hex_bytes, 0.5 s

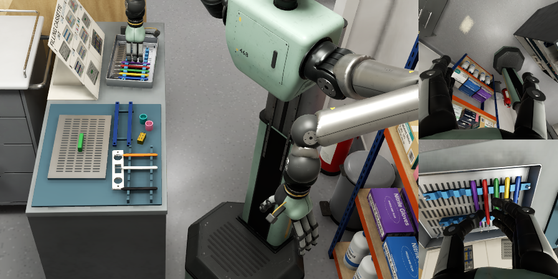R -205 1416 1766, -1 99 -12, -2 -12 -99, 11, tips 0 -15 145, 23 14 147, 0 13 146, -23 14 147. L 264 1136 781, 0 100 0, -68 0 74, 126, tips 0 76 145, 23 -74 147, 0 -74 147, -23 -74 147. Base. Camera 1487, 5 73 68, 100 -6 0

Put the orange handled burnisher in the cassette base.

8B5D7C87A80880A7CCE6D8007F18018008008008008008008008008008037F9803800800800000800800800800800800800800800800800800800800800
